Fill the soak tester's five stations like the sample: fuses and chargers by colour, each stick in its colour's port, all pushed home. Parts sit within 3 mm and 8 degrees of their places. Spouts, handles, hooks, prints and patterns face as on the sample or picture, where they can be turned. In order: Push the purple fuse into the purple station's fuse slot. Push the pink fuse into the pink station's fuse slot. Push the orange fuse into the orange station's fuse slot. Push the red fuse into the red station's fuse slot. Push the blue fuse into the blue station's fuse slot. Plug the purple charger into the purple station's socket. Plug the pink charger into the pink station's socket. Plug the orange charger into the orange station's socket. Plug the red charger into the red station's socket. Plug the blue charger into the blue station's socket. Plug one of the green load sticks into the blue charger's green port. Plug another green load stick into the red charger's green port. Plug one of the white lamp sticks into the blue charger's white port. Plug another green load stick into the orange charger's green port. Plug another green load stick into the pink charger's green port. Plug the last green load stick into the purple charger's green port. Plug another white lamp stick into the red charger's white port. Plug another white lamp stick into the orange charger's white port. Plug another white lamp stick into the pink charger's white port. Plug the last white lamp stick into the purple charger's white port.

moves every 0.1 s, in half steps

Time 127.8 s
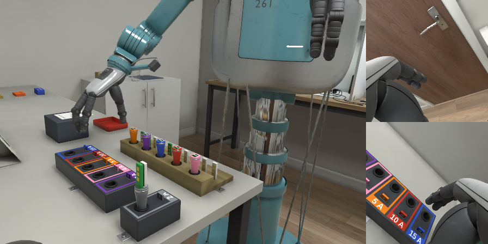C515 R453547415500600500430500428095t516493624i524602625m506604625e468495506 L552497359500600500540500592096t515512623i521394624m504394625e632465368

R510492503500476500500t499517501i500485501m500487500
R510492503500474500500t499515500i500488500m500487500
R512494503500474500500t500514500i500488500m500487500
R515496504500474500500t500513500i500488500m500488500
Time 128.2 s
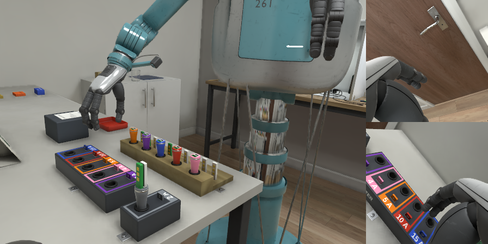C515 R455546416499600500445500417058t515512624i524584625m506587625e464490509 L552497359500600500540500592096t515512623i521394624m504394625e632465368

R517496503499476498500t500513500i500488500m500488500
R517496503499476498500i500488500m500488500
R518498504500474500500t500502500i500495500m500489500
R518498504500474500500t500501500i500495500m500496500
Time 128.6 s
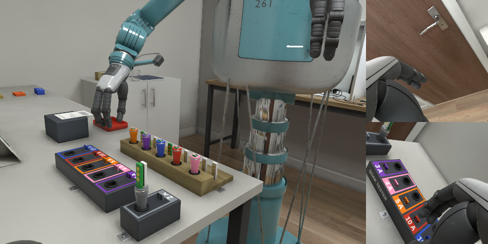C515 R459545417499600500461500408036t515521624i524573625m506572625e461486511 L552497359500600500540500592096t515512623i521394624m504394625e632465368

R517498503500474500500t500502500m500497500
R517500503500474500500t501505499i500496499
R515500504500476500500t500500501i500499500
R515500504502476499500t500503500i500498500m500499500
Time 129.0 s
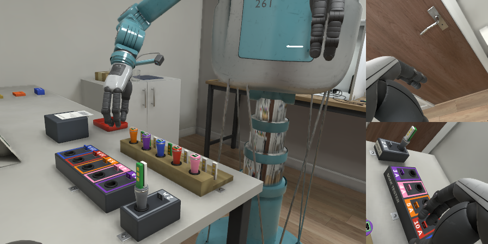C515 R462545417499600500479500402031t515523624i524569625m506571625e457481512 L552497359500600500540500592096t515512623i521394624m504394625e632465368

R518500504502474499500t501509498i499495499m500495499
R518500504500474500500t500500499i500501500m500500501
R518500504499476498500t500497500m500501500
R517500503499476498500
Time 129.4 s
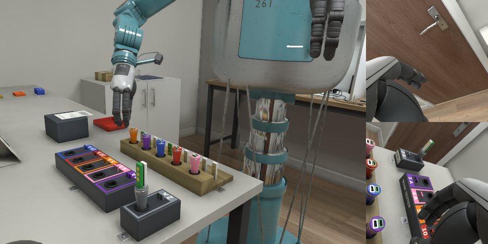C515 R466545418500600500497500400029t515525624i524569625m506570625e454477511 L552497359500600500540500592096t515512623i521394624m504394625e632465368

R517502503500474500500m500501500
R517502503500474500500
R515502504500474500500
R516502505502476499500
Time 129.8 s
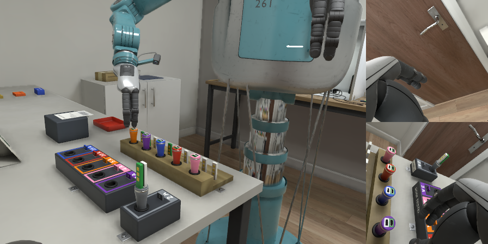C515 R470545419500600500516500401031t515524624i524570625m506571625e452473509 L552497359500600500540500592096t515512623i521394624m504394625e632465368

R518502504502476499500
R517502503500474500500
R517504503500474500500
R515506504500474500500
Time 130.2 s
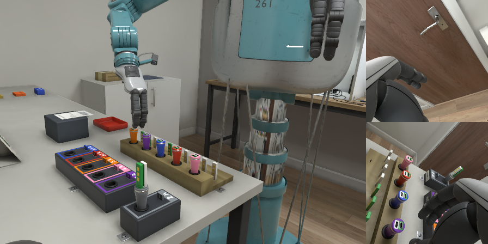C515 R473546420500600500534500406031t515524624i524570625m506571625e450472507 L552497359500600500540500592096t515512623i521394624m504394625e632465368

R515506504500476500500
R515506504500476500500
R517508503502474499500
R514510502500474500500
